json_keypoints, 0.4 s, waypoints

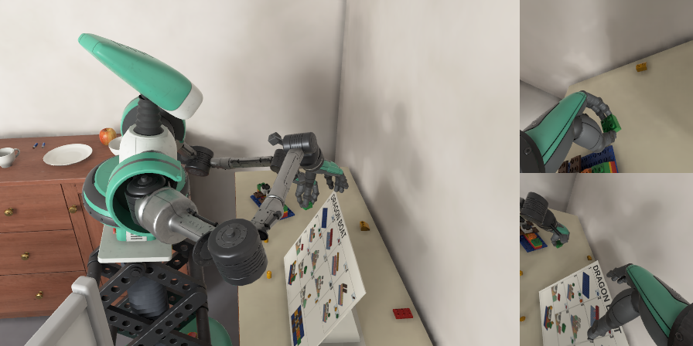R 482 -131 1043, 0 -1 -100, 83 56 0, 96, tips 15 -12 123, 21 106 124, 4 106 125, -13 107 122, -28 104 102. L 543 190 799, 1 -1 -100, -93 -37 -1, 25, tips 15 -28 124, 23 -68 125, 6 -67 125, -10 -40 61, -21 -39 55. Base. Camera 151 -1099 1700, 15 85 -50, 98 -18 -2
{"right": {"points": [481.9, -130.1, 1163.2, 434.1, -163.2, 1043.3, 530.4, -98.5, 1043.2], "thumb": [15.0, -12.0, 123.1], "index": [21.1, 105.6, 124.2], "middle": [4.0, 106.3, 125.3], "ring": [-12.5, 106.7, 121.6], "little": [-28.1, 104.4, 102.2]}, "left": {"points": [542.1, 190.9, 919.3, 522.0, 182.1, 799.2, 564.0, 198.6, 799.4], "thumb": [15.4, -27.6, 123.9], "index": [23.3, -67.8, 125.2], "middle": [6.4, -67.4, 125.0], "ring": [-9.7, -40.0, 61.3], "little": [-20.6, -39.1, 55.2]}, "base": [0.0, 0.0, 0.000]}

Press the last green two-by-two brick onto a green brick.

{"right": {"points": [481.3, -128.9, 1163.1, 433.5, -162.1, 1043.2, 529.9, -97.5, 1043.1]}, "left": {"points": [473.1, 224.5, 935.3, 458.2, 219.7, 815.4, 487.6, 228.3, 815.3], "thumb": [19.3, -63.3, 108.0], "index": [21.0, -47.2, 118.7], "middle": [5.3, -47.2, 116.0], "ring": [-9.7, -40.4, 57.8], "little": [-20.9, -39.6, 52.5]}, "base": [-0.2, -0.1, 0.000]}
